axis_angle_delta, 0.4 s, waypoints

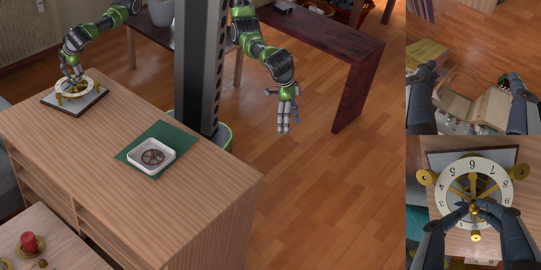R 537 -285 899, 1 0 -100, -2 100 0, 10, tips 0 -15 144, 12 12 146, -12 12 145. L 532 685 1057, 33 34 -88, -94 6 -33, 126, tips 0 75 145, 12 -74 147, -12 -74 147. Base. Camera 1761 930 2073, -67 -32 -67, -46 89 4

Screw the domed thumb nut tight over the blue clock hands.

right position: -0.1 0.0 0.1; rotation: -0.03 0.01 -1.00 14.3; gripper: 1.3; thumb: 0.0 -0.2 0.0; index: 0.0 0.2 0.0; middle: 0.0 0.2 0.0
left position: 0.0 0.0 0.0; rotation: -1.00 0.06 0.03 0.1
base: 0.0 0.0 0.0
